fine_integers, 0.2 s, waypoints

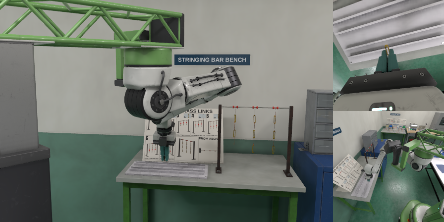R 719 328 903, 15 12 -98, 55 -83 -2, 7. Base. Camera -325 -743 1337, 69 71 -14, 71 -70 0
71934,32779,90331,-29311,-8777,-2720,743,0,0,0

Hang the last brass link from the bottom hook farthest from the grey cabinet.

74217,29572,90374,-28509,-8712,-5069,43,-2,-3,1
